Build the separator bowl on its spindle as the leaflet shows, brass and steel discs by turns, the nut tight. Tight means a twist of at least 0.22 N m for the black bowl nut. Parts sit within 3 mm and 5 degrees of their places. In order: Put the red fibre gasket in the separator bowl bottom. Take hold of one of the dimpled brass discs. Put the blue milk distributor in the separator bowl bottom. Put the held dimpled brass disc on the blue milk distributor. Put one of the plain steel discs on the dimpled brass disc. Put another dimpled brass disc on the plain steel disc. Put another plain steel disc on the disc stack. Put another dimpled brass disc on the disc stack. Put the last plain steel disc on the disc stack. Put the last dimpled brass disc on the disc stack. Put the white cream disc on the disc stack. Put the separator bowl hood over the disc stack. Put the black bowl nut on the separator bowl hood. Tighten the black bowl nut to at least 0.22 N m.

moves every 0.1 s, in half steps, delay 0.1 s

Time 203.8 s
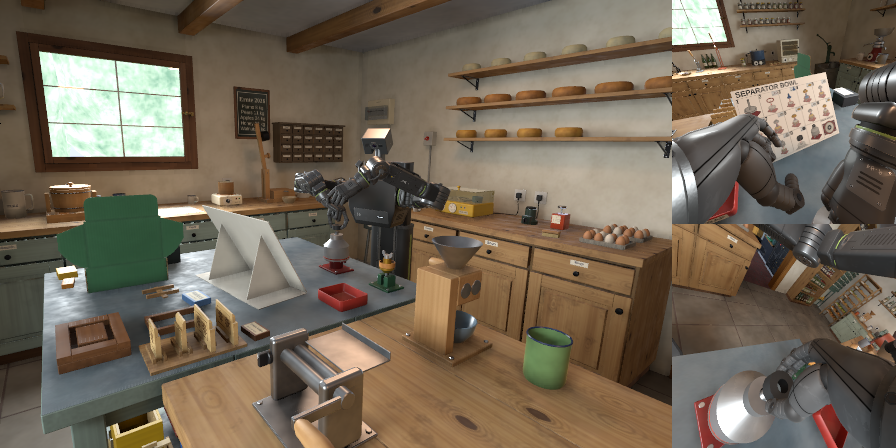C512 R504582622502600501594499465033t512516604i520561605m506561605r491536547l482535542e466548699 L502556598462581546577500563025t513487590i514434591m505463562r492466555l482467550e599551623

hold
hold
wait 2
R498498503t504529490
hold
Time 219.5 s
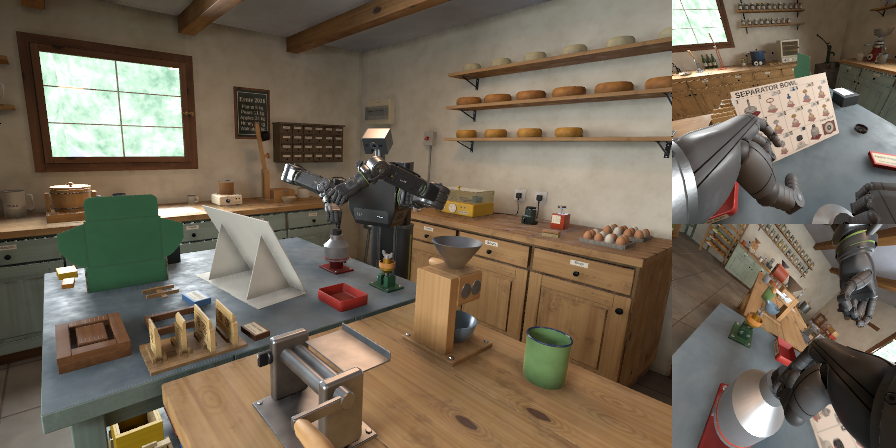C512 R506586628506597475525475407000t518537567i515537604m505537562r492534556l481532550e449540719 L502556598462581546577500563025t513487590i514434591m505463562r492466555l482467550e599551623

R519500465e528498466
R503498461i499503501
R483498464i500502501
R466498469
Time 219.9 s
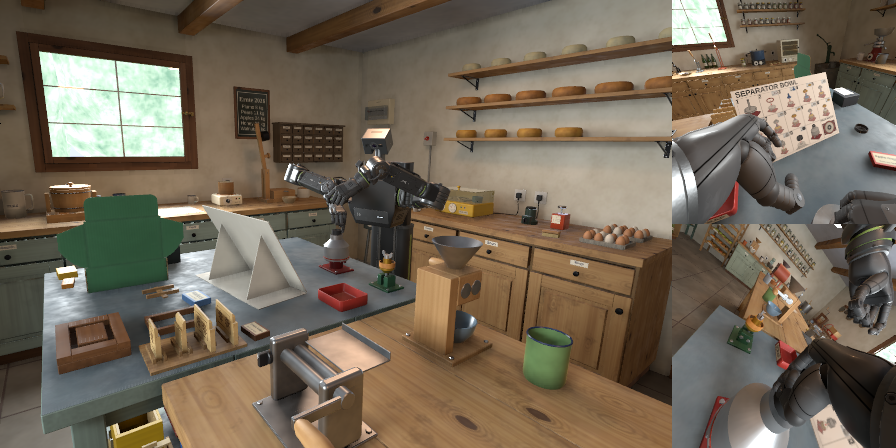C512 R509587622506597476525475406000t518537568i515538604m505537562r492534556l481532550e454539713 L502556598462581546577500563025t513487590i514434591m505463562r492466555l482467550e599551623

R454500483i499503501
R450500495
R462498503
hold
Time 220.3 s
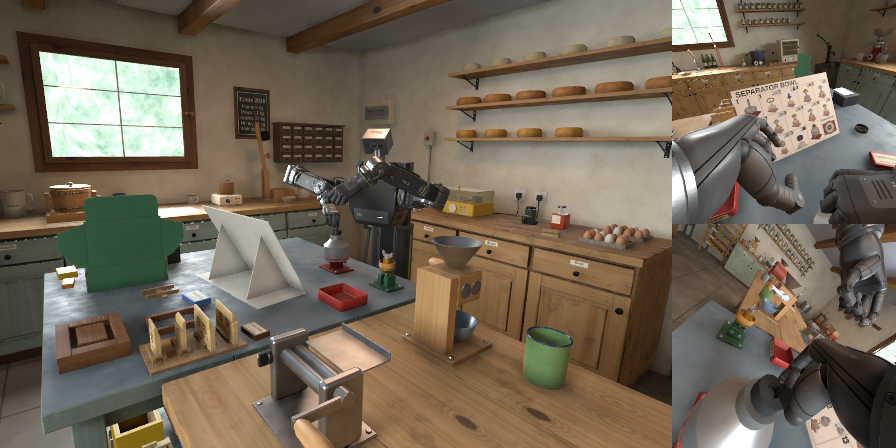C512 R501587618506597476525475406000t518537567i514544606m505537562r492534556l481532550e453541713 L502556598462581546577500563025t513487590i514434591m505463562r492466555l482467550e599551623

hold
Ri500497499
Ri501496499
R498498506i501496499
R490498518
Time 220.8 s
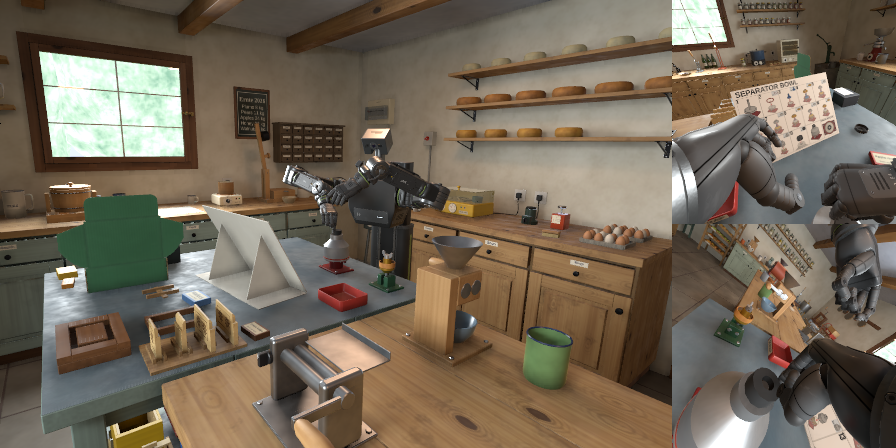C512 R500587618506597475525475406000t518537567i514543606m505537562r492534556l481532550e452541715 L502556598462581546577500563025t513487590i514434591m505463562r492466555l482467550e599551623

R484498530i501494498
R488498543e480494530
R498498549e482490529
R519498547
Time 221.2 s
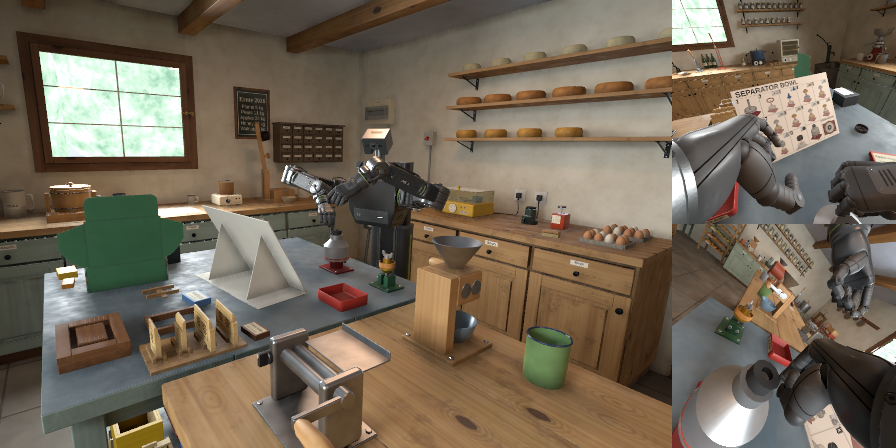C512 R498587621506597475524474406000t518537567i514544606m505537562r492534556l481532550e450541718 L502556598462580546577500563025t513487590i514434591m505463562r492466555l482467550e599551623

R539498539i501493498
R552500524i501496498
R555500509
R546502490
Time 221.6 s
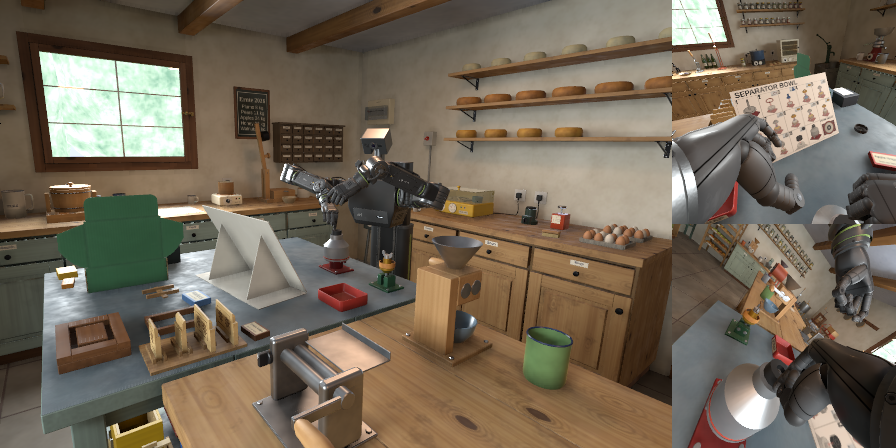C512 R501586628506597475524474407000t518537567i515537603m505537562r492534556l481532550e449539720 L501556599462581546577500563025t513487590i514434591m505463562r492466555l482467550e599551623

R534500475i500502501
R519500465
R503498461
R483498464i499502501
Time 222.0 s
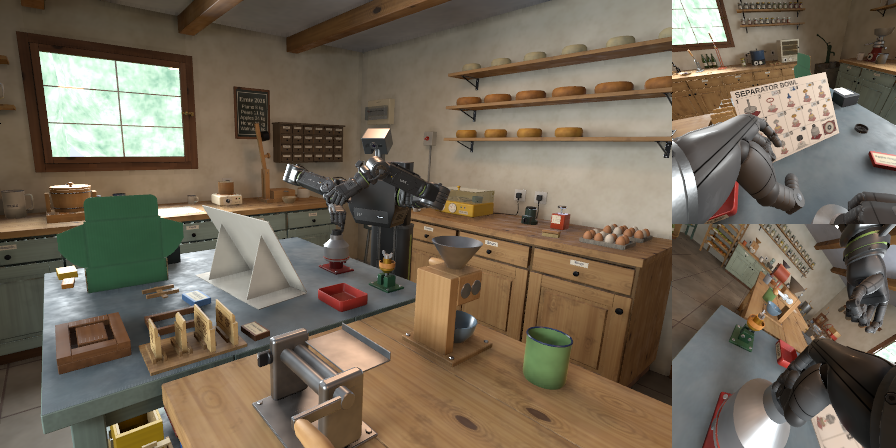C512 R509587624506597476525475406000t518537568i515537604m505537562r492534556l481532550e453540715 L502556598462581546577500563025t513487590i514434591m505463562r492466555l482467550e599551623

R467498470e505504493
R452500482i499503501e494504505
R443500497i499501500e484504516
R449500518e476504527
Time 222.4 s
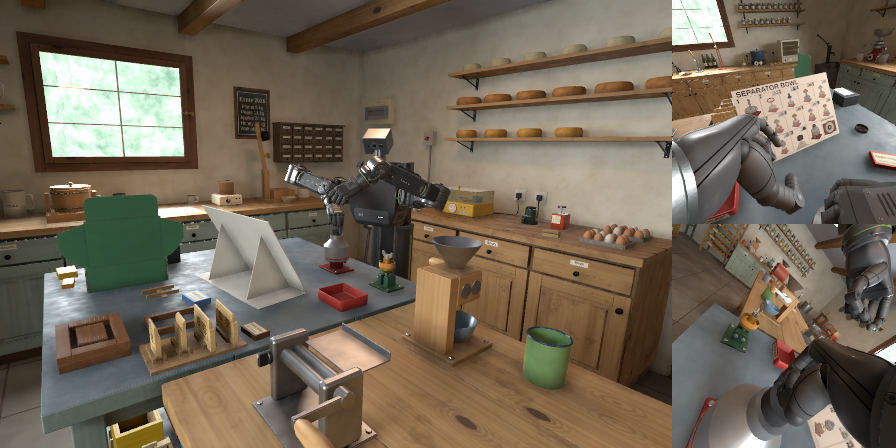C512 R506587618506597476525475406000t518537567i514543605m505537562r492534556l481532550e454540713 L502556598462580546577500564025t513487590i514434591m505463562r492466555l482467550e599551623

R460498533
R470498543
R478494546i500496499
R489474541i500497499
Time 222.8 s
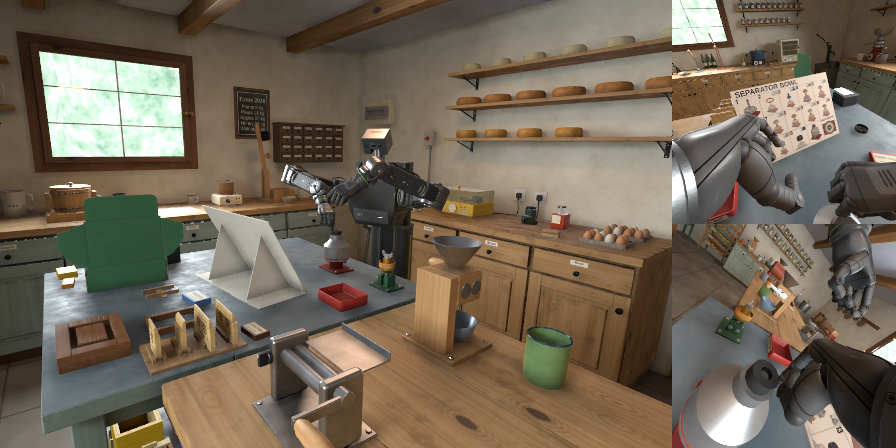C512 R497587621506597475524474406000t518537567i514543605m505537562r492534556l481532550e450541718 L501556598462581546577500563025t513487590i514434591m505463562r492466555l482467550e599551623

R502454526
R530458499
R556474478e534480461
R552488477
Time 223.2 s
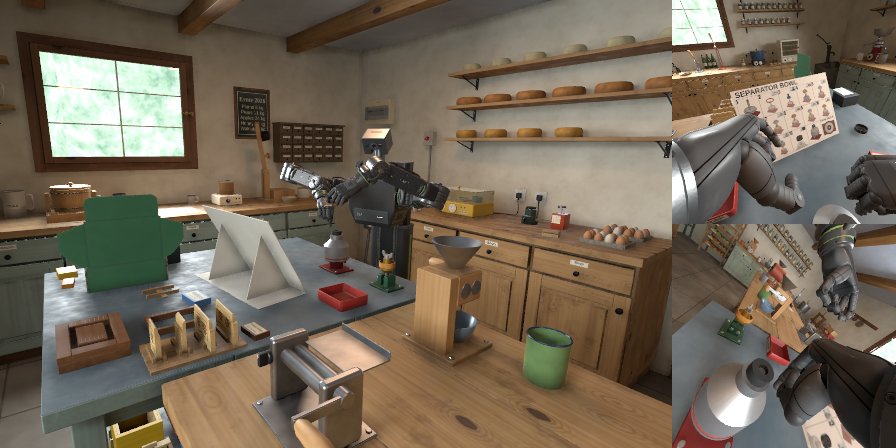C512 R497581626506597475525474407000t518537567i515540604m505537562r492534556l481532550e448538722 L502556598462581546577500563025t513487590i514434591m505463562r492466555l482467550e599551623

R531494487
R508498498
hold
hold
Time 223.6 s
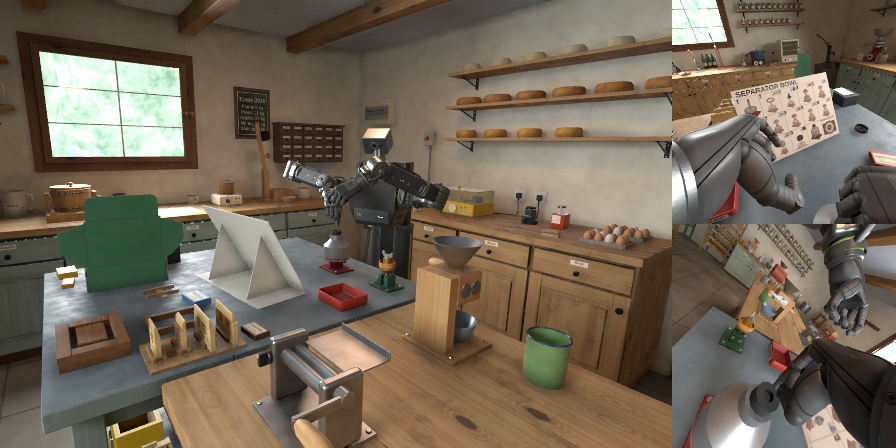C512 R504580623506597476525475406000t518537567i515540604m505537562r492534556l481532550e452536717 L502556598462580546577500563025t513487590i514434591m505463562r492466555l482467550e599551623

hold
Lt500501504i500498505m500500504
Lt501507510i501490511m499496519
Lt501515513i503482513m498476537
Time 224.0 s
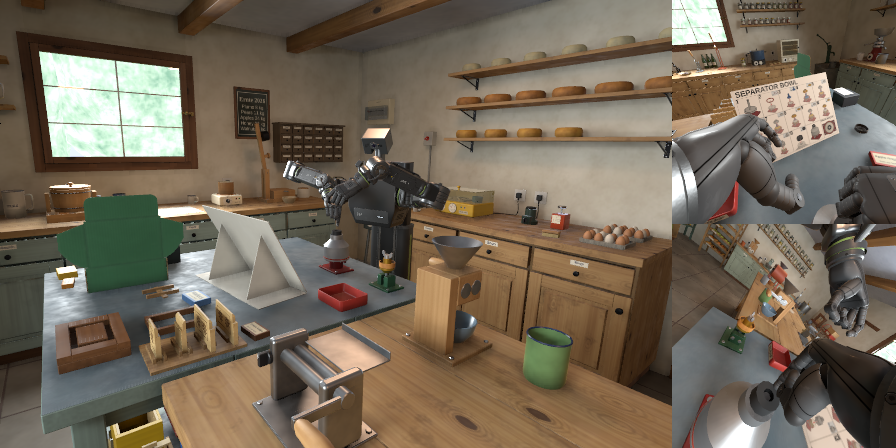C512 R504580623506597475525475406000t518537567i515540604m505537562r492534556l481532550e452536717 L502556598462581546577500563026t513487591i514434592m505464563r492466555l482467550e599551623

Lt501521509i505482508m499456537
Lt499517504i505488502m500453523
Li504495499m502470506
Lt498503499m502485500
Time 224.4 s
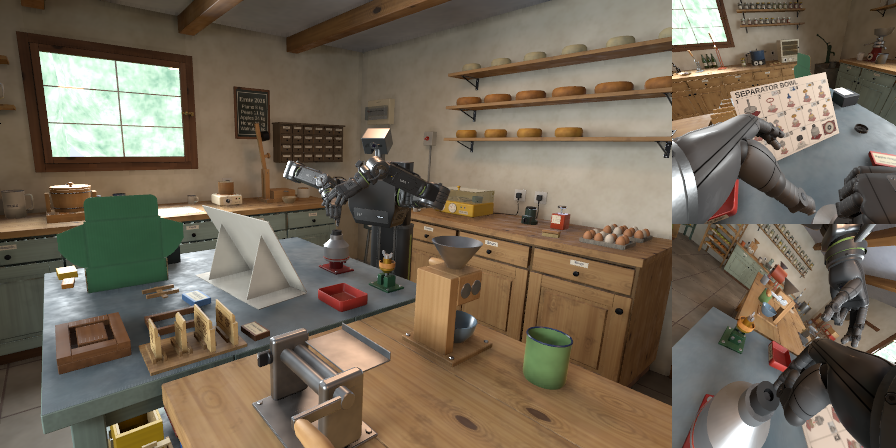C512 R504580623506597475525475406000t518537567i515540604m505537562r492534556l481532550e452536717 L502556598462581546577500563081t514509604i519412605m504420606r492466555l482467550e599551623

Lm501494500
hold
Lm500499500
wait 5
R495496507 L500496507499498497500
R470486523 L501484523498482489500
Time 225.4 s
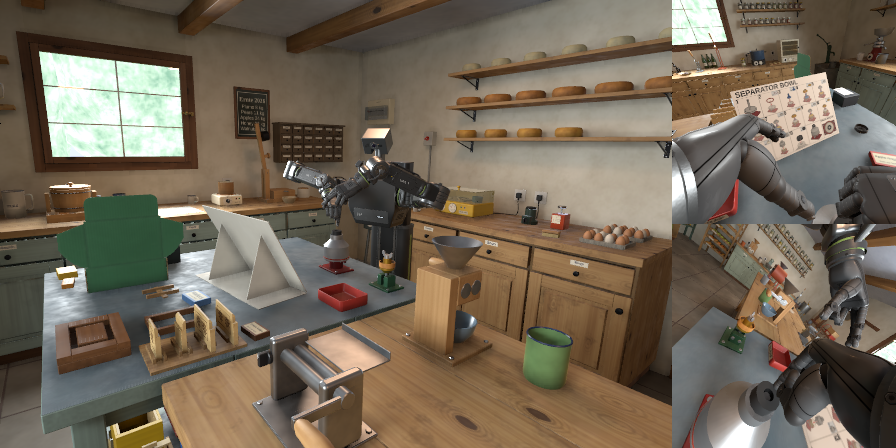C512 R504580623506597475525475406000t518537567i515540604m505537562r492534556l481532550e452536717 L502556598462581546577500563081t512510603i520414605m505410605r492466555l482467550e599551623

R439474543 L503474541495464479500
R416468559 L505484557492450473500
R409468566e452502584 L503506563490446472500e507442515
R406474566e457508587 L501530554492446470500e498436518
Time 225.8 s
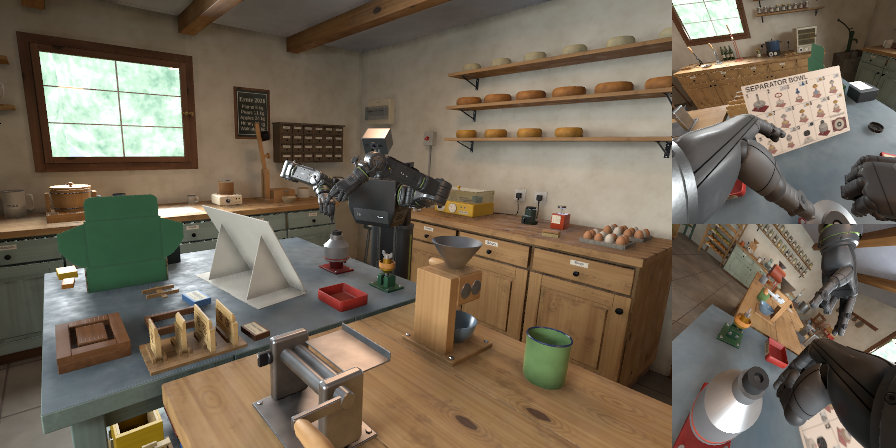C512 R496577628506597475525474406000t518537567i515540604m505537562r492534556l481532550e447536725 L502554603463585537565495576081t512510603i520413605m505410605r492466555l482467550e601545625

R405482563e460514586 L503546546492446470500e482428522
R405490563e464522584 L503554538493444468500e467426526
R407496565 L502556536493444468500e451422532
R407502565 L502554536492444470500e436424536
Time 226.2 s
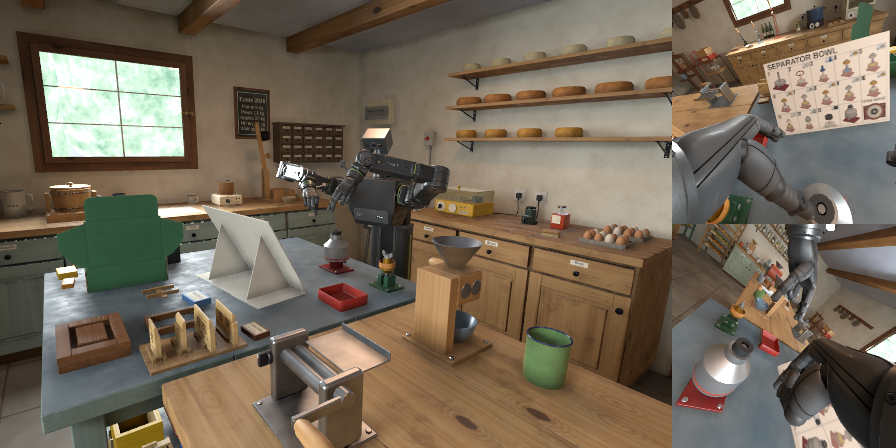C512 R479573639506597475525474407000t518537567i514540604m505537562r492534556l481532550e440538741 L503561611470593521535490593081t512510603i520413605m505410605r492466555l482467550e599533628

R408506563 L502554536490446469500e422426543
R409512561 L502554536490446469500e409432551
R417516557 L502556536493446468500e395434564
R443512541 L501556534493444468500e383438578
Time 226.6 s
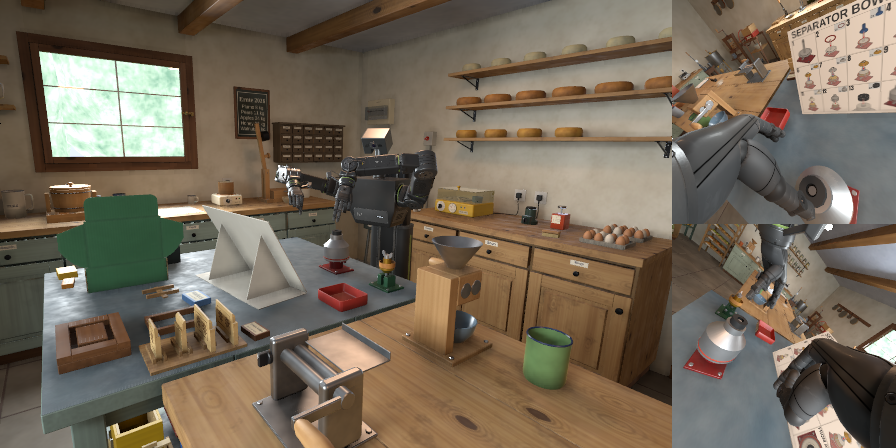C512 R463574651506597475525474407000t518537567i514540604m505537562r492534556l481532550e435544755 L503571617483598508500492600081t512510603i520413605m505410605r492466555l482467550e588520636

R474506521 L502552533492448470500e382450584
L502534521492464480500e412470564
L503516509497482491500
R504498501500502500500 L503504502499494497500
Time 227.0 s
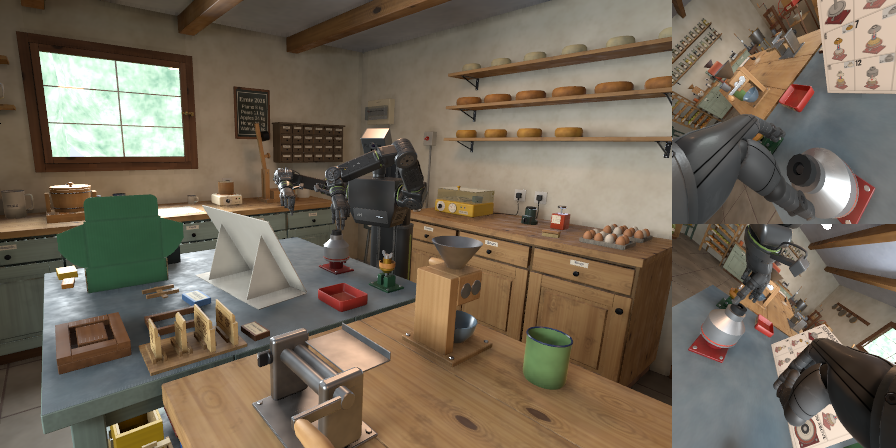C512 R455576656507597475525474407000t518537567i514540604m505537562r492534556l481532550e435547761 L504581622499600500469499595081t512510603i520413605m505410605r492466555l482467550e569511649

L504500501
hold
R502498501
hold
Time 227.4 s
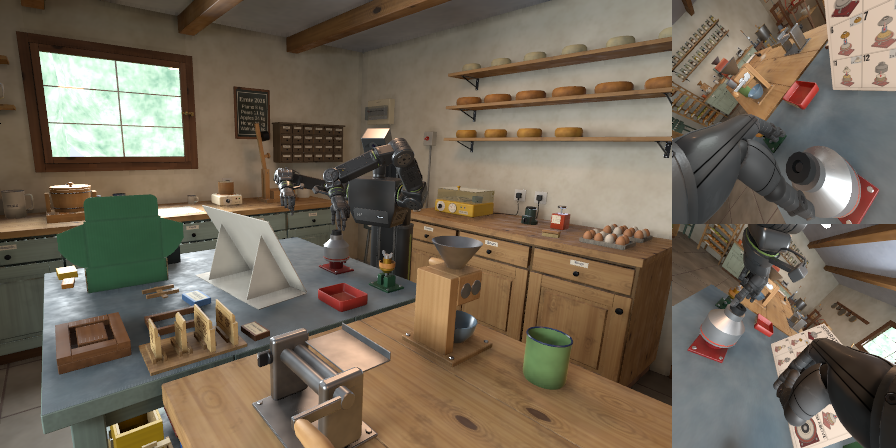C512 R455576656506597475524474406000t518537567i514540604m505537562r492534556l481532550e435547761 L504581622500600500466500594081t512510603i520412605m505410605r492466555l482467550e567510650

hold
R506498499 L504500501
R507498497 L506500499
hold
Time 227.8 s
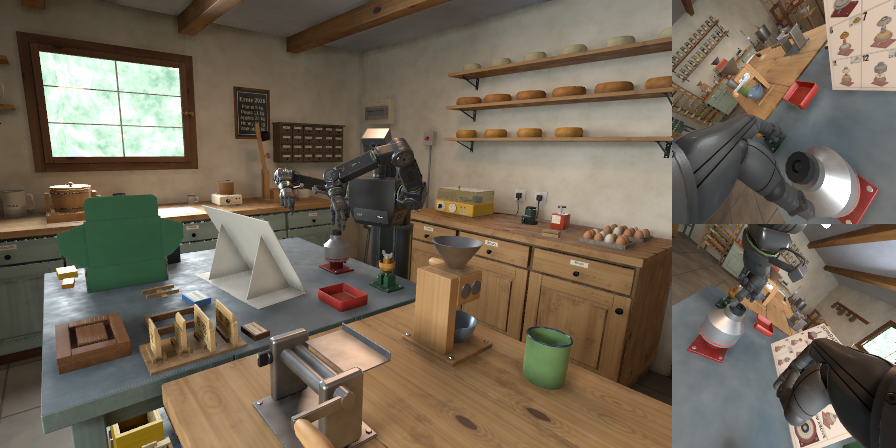C512 R455576656506597475524474406000t518537567i515540604m505537562r492534556l481532550e435547761 L504581622500600500466500594081t512510603i520412605m505410605r492466555l482467550e567510650

hold
hold
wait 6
L502506501500494500500t500489502i500506501m500506500
L502514501500486500500t500484502i500511501m500511500e481504506
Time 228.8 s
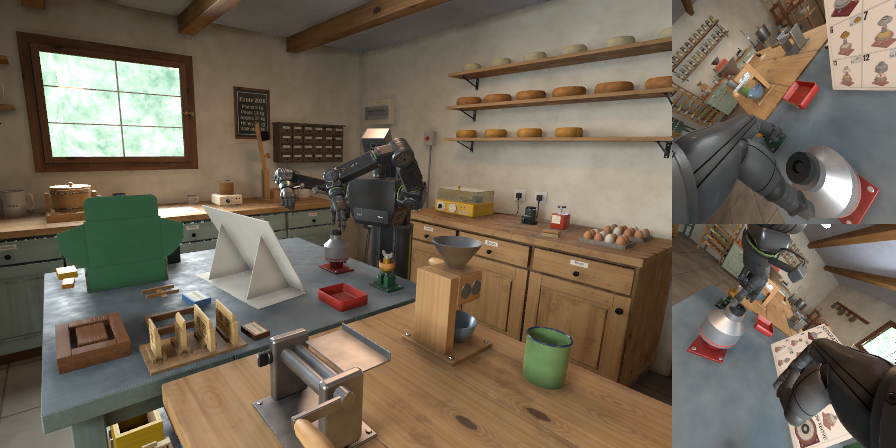C512 R455576655506597475524474406000t518537567i514540604m505537562r492534556l481532550e435547761 L504582622500600500466500594081t512510603i520412605m505410605r492466555l482467550e568510650

L502518501500482500500t500485501i500511500m500512500e474506509
L503520499500482500500t500489500m500512500e474506509
L504520501500482500500t500498500i500506499m500510500e475508507
L504520501500482500500t500497500i500504500m500505500e475508507
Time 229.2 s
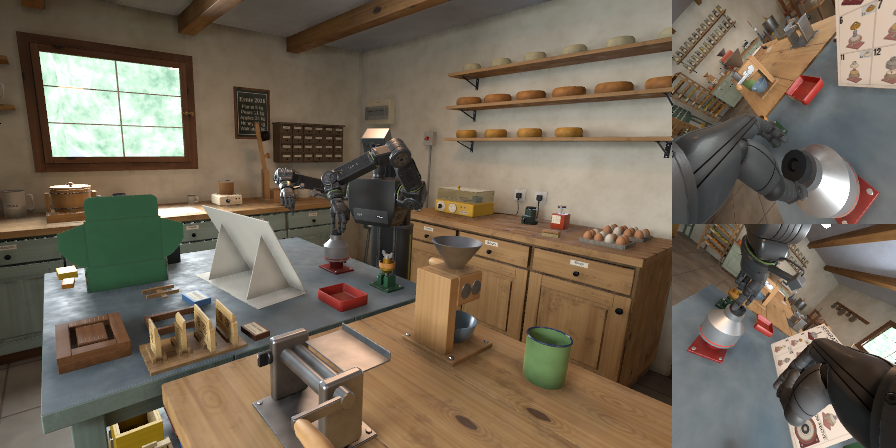C512 R455576655506597475524474406000t518537567i515540604m505537562r492534556l481532550e435547761 L504584622500600500458500591057t512494605i520425606m505423605r492466555l482467550e564511651

Li500504500m500503500
L502506501499494502500t500494500i500499500
Lt500500499i500501500
Lt500499500i500502500m500502500
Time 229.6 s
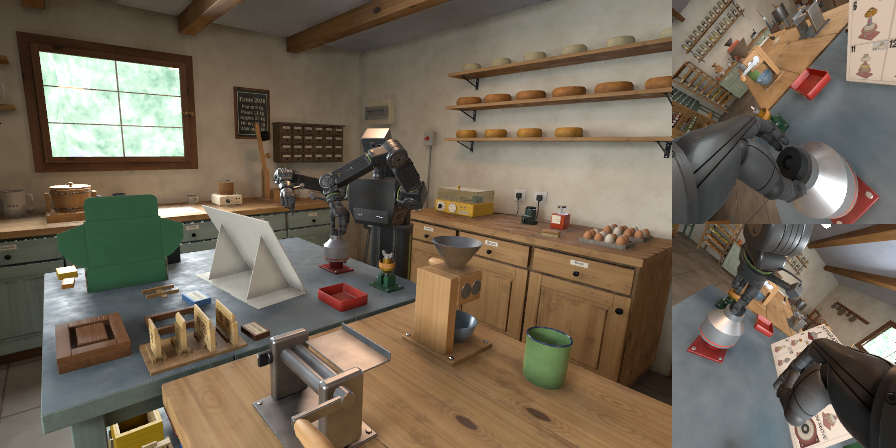C512 R455576655506597475524474406000t518537567i514540604m505537562r492534556l481532550e435547761 L504587622500600500451500587049t512491605i520429605m505429605r492466555l482467550e562512652

Lt500502500i500502500m500501500
Lt500498500i500502500m500503500
Lt500496500i500505500m500505500
Lm500505500
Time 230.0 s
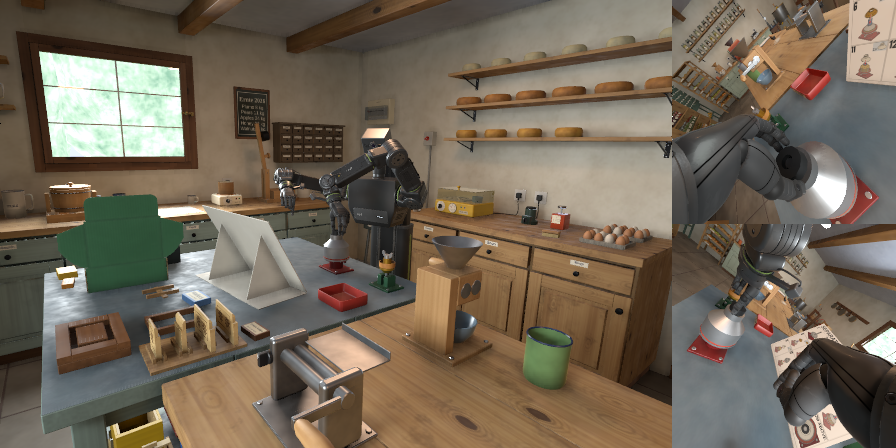C512 R455576655506597475524474406000t518537567i515540604m505537562r492534556l481532550e435547761 L504587622500600500451500587047t512491605i520430605m505431605r492466555l482467550e561512652

Lt500496500i500505500m500505500
Lt500496500i500505500m500505500
Lt500501500i500505500m500505500
Li500506500m500505500
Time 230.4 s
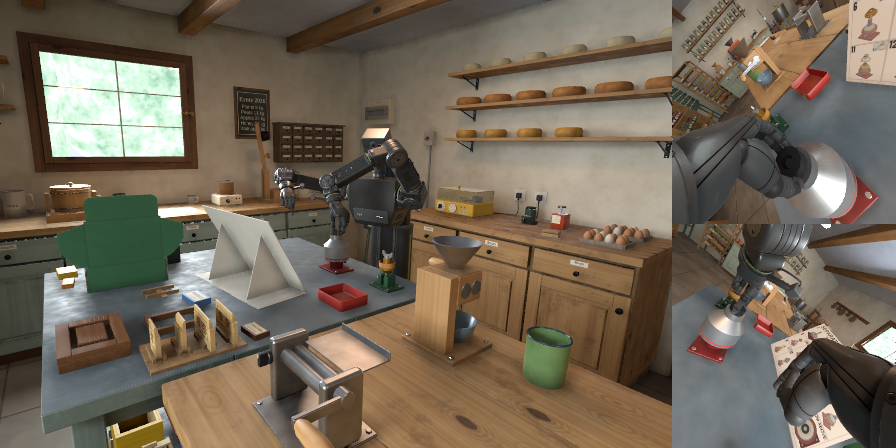C512 R455576655506597475524474406000t518537567i515540604m505537562r492534556l481532550e435547761 L504587622500600500451500587036t512487605i520437606m505438605r492466555l482467550e561512652

Lt500499500i500501500m500501500
Lt501484498i499507499m500506498r500500499l500500499
Lt502471492i499513496m500512495r500500498l500500498
Lt504464487i498518494m499517493l501500498
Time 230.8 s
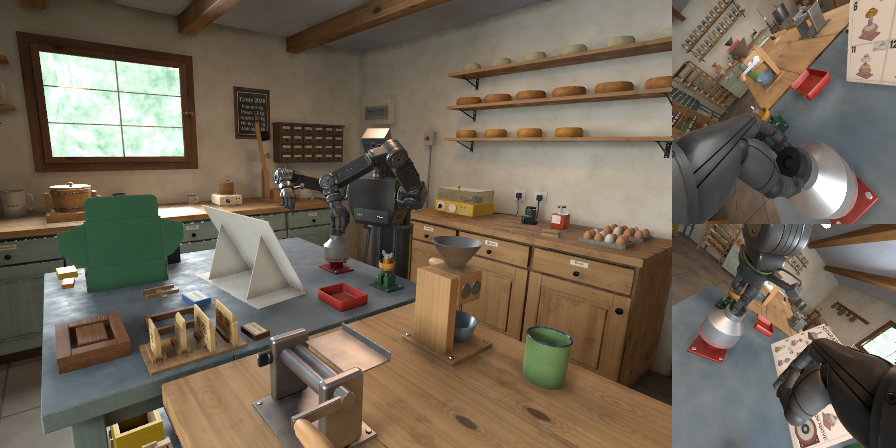C512 R455576655506597475524474406000t518537567i514540604m505537562r492534556l481532550e435547761 L504587622500600500451500587033t512486605i520440606m505440605r492466555l482467549e561512652

Lt504465487i498518494r500500498l501499498
Lt504463486i498521493m499519492r500500498l501499498
Li498521493r500500498
L503498499500504500500t505462485r500500498l500500498
L503498499500534500500t505461484r500500498l500500498
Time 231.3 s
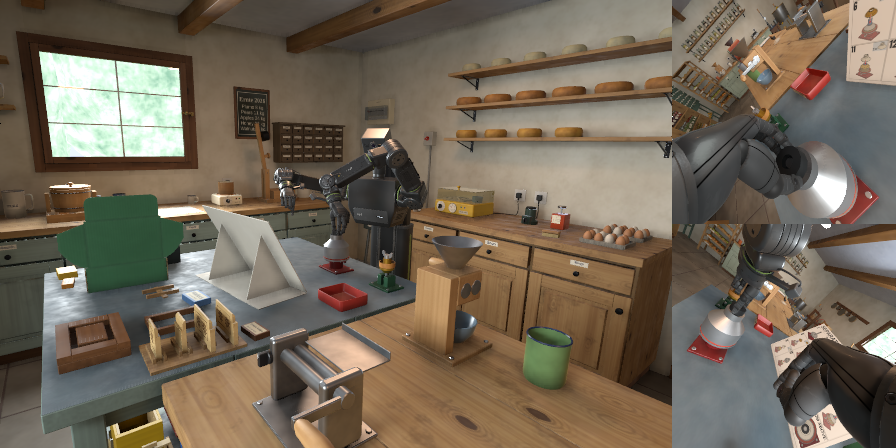C512 R455576655506597475524474406000t518537567i515540604m505537562r492534556l481532550e435547761 L504587622500600500451500587031t512485605i521440605m504442605r492466551l483466546e561512652

L503498499500566500500i497521493r500500498
L503498499500588500500r500500498l500500498e571496464
L504498501500596500500r500499498
L504498501500600500500e592526440
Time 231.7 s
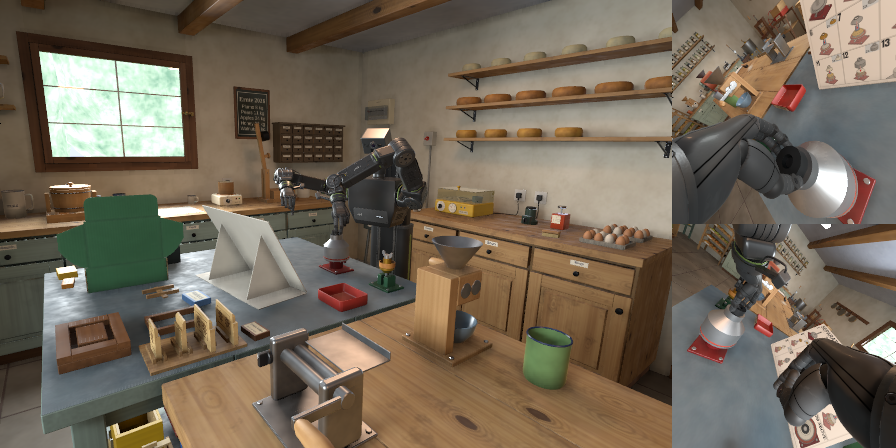C512 R455576655507597475524474406000t518537567i514540604m505537562r492534556l481532550e435547761 L504587622500600500487500599031t513485605i521440605m504442605r492466549l482466544e568510650

L503498502500600500500e599548430
L502498501502600501500
L503498502501600503500t500461484i496523492r500499499l500499499
L503498502501600503500
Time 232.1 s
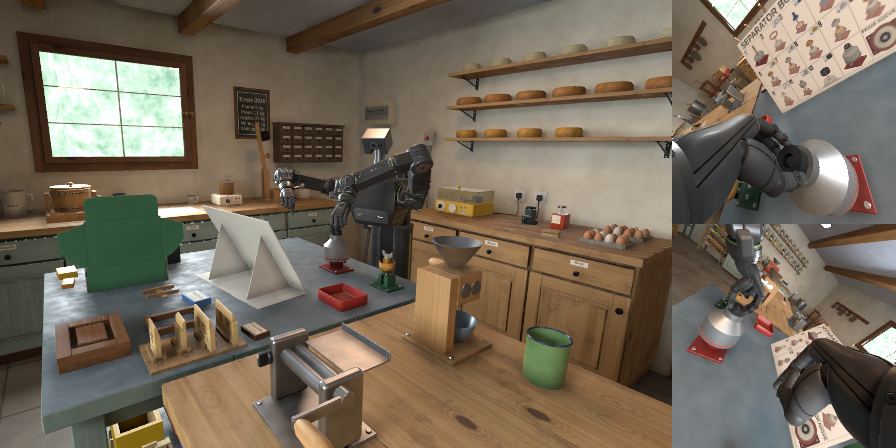C512 R456576655506597475524474406000t518537567i515540604m505537562r492534556l481532550e435547761 L504587622501600500546499589030t519484604i521440605m503443605r492465548l482466543e585516639

L502498504499600502500t494462484
L502498504500600500500
L501498506502596501500t488464484i499526491
L500498507501568503500t485465484m503517492
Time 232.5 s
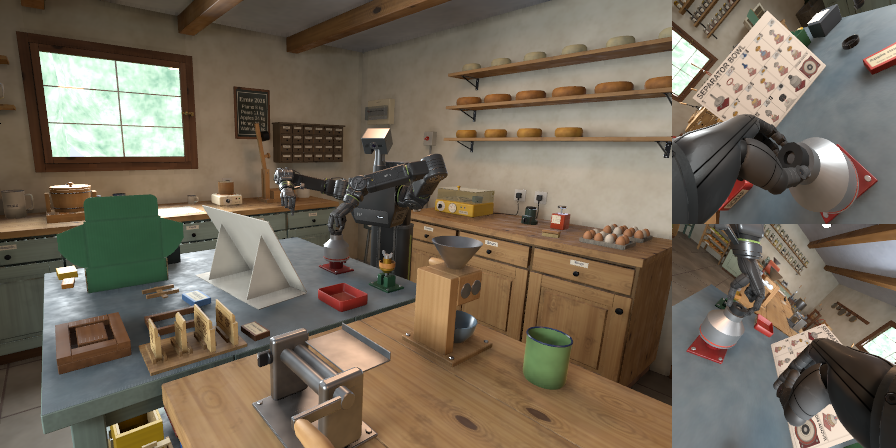C512 R456576655506597475524474406000t518537567i515540604m505537562r492534556l481532550e435547761 L505587621501600499584500554028t525481604i518437606m502444605r492464547l482465543e598525632

L500498507501538503500
Lt481465485
Lt501464484i498524493m501515493
Lt513473488i496527492m500516493
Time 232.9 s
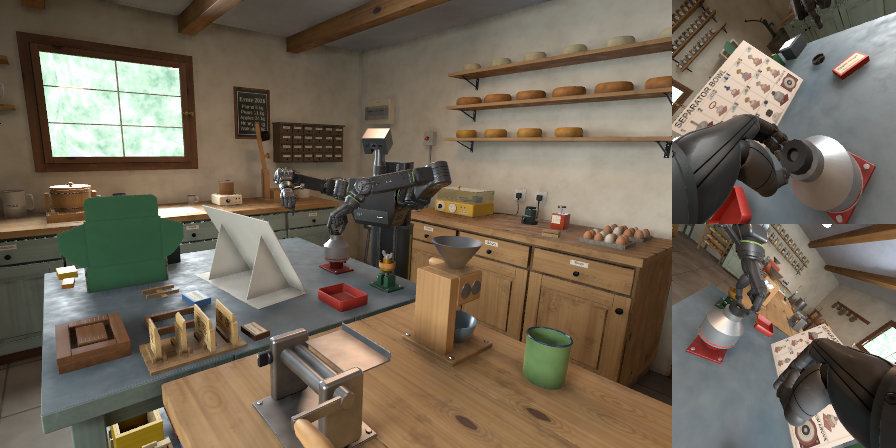C512 R456576654506597475524474406000t518537567i515540604m505537562r492534556l481532550e435547761 L505588620499600499596501528014t503470600i521438605m505447604r492464547l482465543e602530630

L504494522503506499500t514484493i496525492m499515493
L504496522503522499500
L505498521501542498500i498527491m500516492
L508498517501556498500t513487494i499528490m503516492
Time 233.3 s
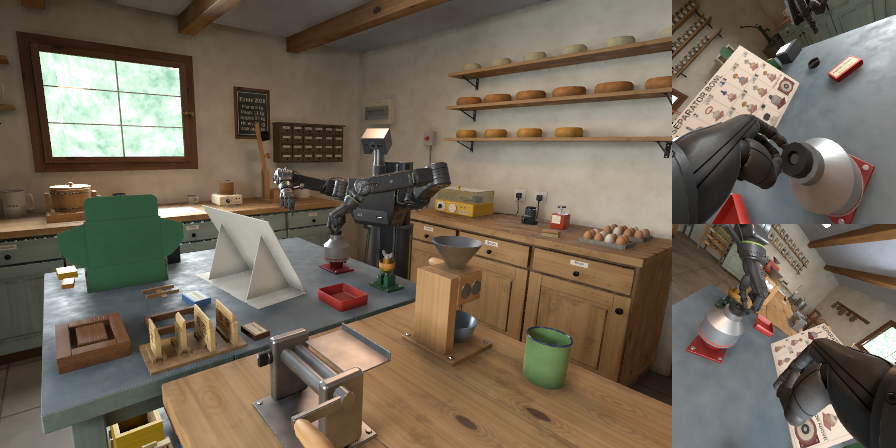C512 R455576655506597475524474406000t518537567i515540604m505537562r492534556l481532550e435547761 L504587620499600499598501520000t501455595i517441606m500452604r492464547l482465543e602532629

L508498517501560498500t514486493e490542483
L507500522501544498500t512485492i499530489m501517491e488528489
Lm499517490
Lt510484491
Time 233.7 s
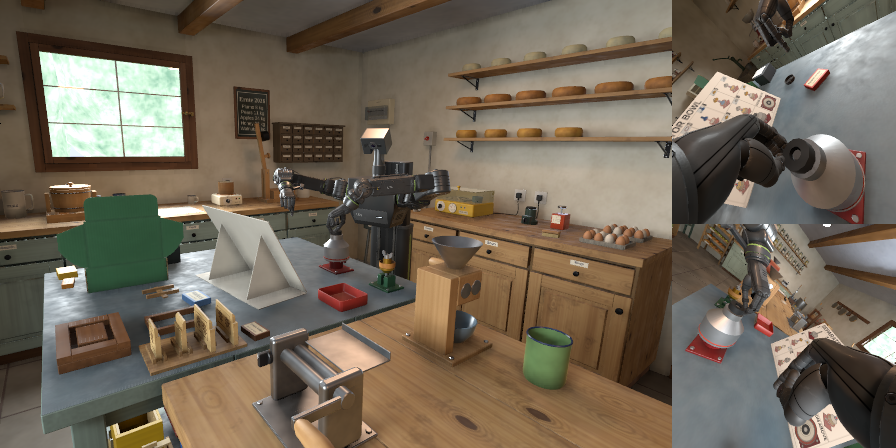C512 R455577654507597475524475406000t518537567i515540604m505537562r492534556l481532550e435547761 L503587619499600499600501493000t506456597i517441607m505453604r492464547l482465543e602538627

L509500526504506498500m499517490
hold
hold
hold
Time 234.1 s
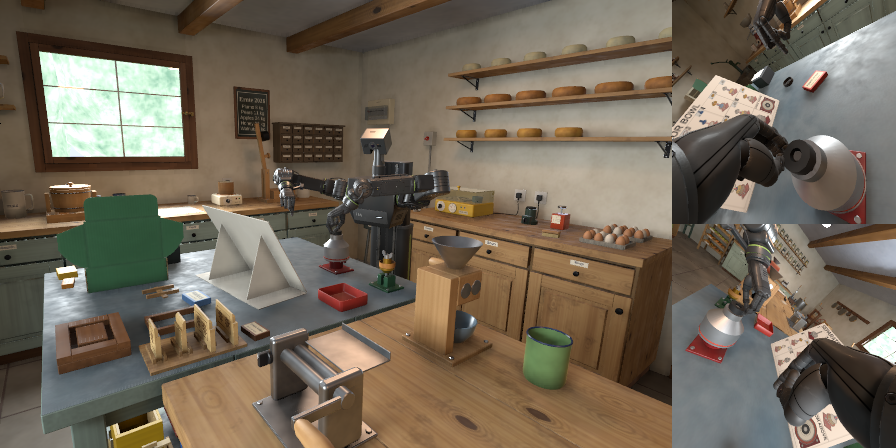C512 R455576654507597475524474406000t518537567i514540604m505537562r492534556l481532550e435547762 L503587619498600499599502490000t505456597i518442607m505453605r492464547l482465543e601538627

Lt511485492i498528490
Lt509495498i499520493m499508494r500500501l500500501
Lt506518506i500502498m500490499r500503503l500501503
Lt504534507i500489498m500479500r500502507l501502506
Lt505537507i502488498m500480501l500501504
